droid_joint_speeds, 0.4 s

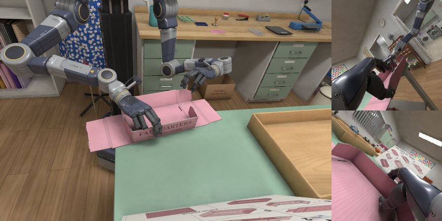R joints 43 67 -102 95 -6 -35 79, 606 -60 831, 53 21 -82, 75 33 57, 53, tips 17 16 121, 24 85 125, 6 82 125, -10 41 67, -21 39 60. L joints 16 21 19 88 84 -109 -73, 446 170 859, 22 -71 -67, -19 64 -74, 57, tips 15 -11 124, 24 -83 125, 7 -83 125, -10 -40 66, -22 -39 59. Torso joints 470. Base. Camera 1032 -237 1310, -68 36 -64, 41 91 8

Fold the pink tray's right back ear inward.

[0.00, 0.00, 0.00, 0.00, 0.00, 0.00, 0.00, 0.32, -0.003, 0.001, -0.001, -0.003, -0.006, -0.001, 0.000, 0.000, 0.000, 0.000, 0.000, 0.000, 0.000, 0.000, 0.000, -0.14, 0.24, -0.12, -0.29, -0.12, 0.27, -0.05, 0.40, 0.000, 0.000, 0.000, 0.000, 0.000, 0.000, 0.000, 0.000, 0.000, 0.000, 0.000, 0.000, 0.000, 0.000, 0.000, 0.000, 0.000, 0.000, 0.000]
